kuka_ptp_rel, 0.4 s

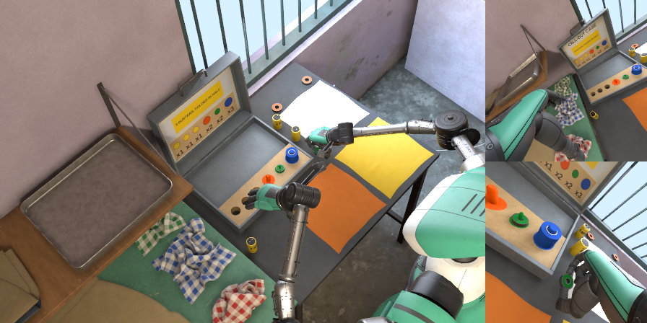R joints 75 50 -85 76 -131 46 -129, 644 -312 19, 0 0 -100, 99 -15 0, 14, tips 17 26 107, 17 66 108, 6 44 64, -9 41 57, -21 40 52. L joints 110 44 -69 108 73 -97 59, 512 124 395, 0 0 -100, -100 0 0, 96, tips 15 12 123, 21 -106 124, 4 -106 125, -13 -107 122, -28 -104 102. Torso joints 221. Base. Camera 37 689 1751, 39 -39 -83, -80 -59 -10

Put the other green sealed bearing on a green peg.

R: PTP_REL {A1 0.30, A2 0.25, A3 0.10, A4 0.48, A5 0.17, A6 0.44, A7 -0.06}
R: GRIP(0.0)
R: SET_middle({middle_x 0.0, middle_y 1.0, middle_z -0.7})
R: SET_ring({ring_x -0.5, ring_y 3.0, ring_z -2.1})
R: SET_little({little_x -0.3, little_y 1.0, little_z -1.0})
